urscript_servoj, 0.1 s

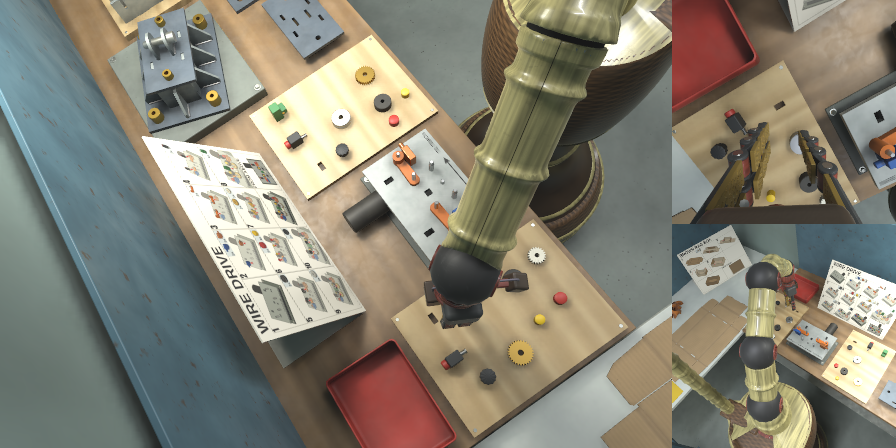R joints -20 29 25 81 -1 46 58, 634 219 94, -1 -1 -100, -60 -80 1, 38. Torso joints 268. Camera 776 287 1007, -11 -33 -94, -72 68 -15
servoj([-0.3507, 0.5051, 0.4281, 1.4074, -0.0095, 0.8054, 1.0054])
rq_move(182)
set_torso([0.268])

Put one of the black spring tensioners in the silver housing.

servoj([-0.3855, 0.6286, 0.3844, 1.2706, -0.0081, 0.8535, 0.7337])
